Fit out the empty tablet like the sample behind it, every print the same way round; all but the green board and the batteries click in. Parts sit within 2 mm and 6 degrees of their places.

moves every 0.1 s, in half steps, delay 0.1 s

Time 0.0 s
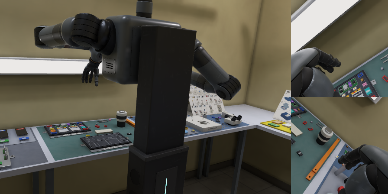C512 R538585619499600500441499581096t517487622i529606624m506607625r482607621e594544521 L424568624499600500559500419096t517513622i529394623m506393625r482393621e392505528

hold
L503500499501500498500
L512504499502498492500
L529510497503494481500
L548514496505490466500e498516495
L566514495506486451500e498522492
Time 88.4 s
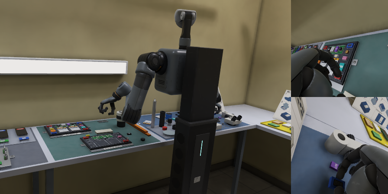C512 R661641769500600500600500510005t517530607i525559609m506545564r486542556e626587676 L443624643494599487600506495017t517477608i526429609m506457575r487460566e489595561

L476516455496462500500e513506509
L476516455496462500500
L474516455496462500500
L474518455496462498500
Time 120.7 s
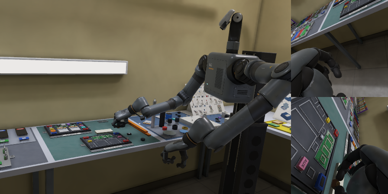C512 R465637624472588538409488460002t517532607i525556609m506545563r486542556e573590667 L538626489500600500592500462016t517476608i526431609m506456575r487460566e625522461

R495514484
hold
hold
hold
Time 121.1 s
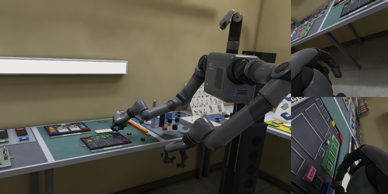C512 R464639621472588538409488460002t517532607i525556609m506545563r486542556e573591665 L538626489500600500592500462016t517476608i526431609m506456575r487460566e625522461

hold
hold
R501500503
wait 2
R500500500
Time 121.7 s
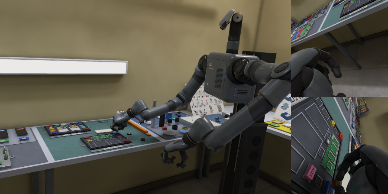C512 R464639622472588538409488460002t517532607i525556609m506545563r486542556e573591665 L538626489500600500592500462016t517476608i526431609m506456575r487460566e625522461

hold
R502502496
R508518484496498498500
R514532474493498496500
R509528482
R500514496498500499500
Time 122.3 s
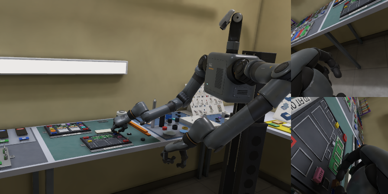C512 R466644618473590535409488459002t517532607i525556609m506545563r486542556e574592663 L538626489500600500592500462016t517476608i526431609m506456575r487460566e625522461

R497508501
R497504501
R499502502
hold
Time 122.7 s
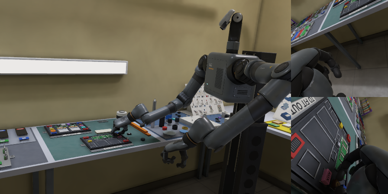C512 R466645618473590534409488459002t517531607i525556609m506545563r486542556e573592662 L539626489500600500592500462016t517476608i526431609m506456575r487460566e625522461

hold
R497502501500502500500
R496500503500504500500
R496500503500504500500
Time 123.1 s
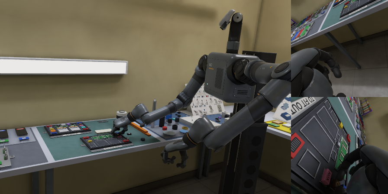C512 R466645618474590534409488460002t517531607i525555609m506545563r486542556e573592662 L539626489500600500592500462016t517476608i526431609m506456575r487460566e625522461

hold
hold
hold
R500502500
hold
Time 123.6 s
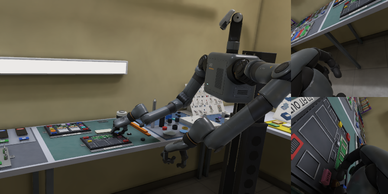C512 R466645618474590535408488461003t517531607i525555609m506545563r486542556e573592662 L539626489500600500592500462016t517476608i526431609m506456575r487460566e625522461

hold
Rt501504499i500497498
Rt501500500i500499500
Rt500499500i500501500
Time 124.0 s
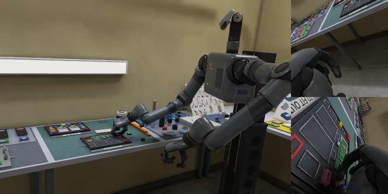C512 R466645618474590535408488461003t517531607i525555609m506545563r486542556e573592662 L539626489500600500592500462016t517476608i526431609m506456575r487460566e625522461

Rt500498500i500502500
Rt500497500i500503500
Rt500496500i500503500
Ri500506500m500499503r500499502
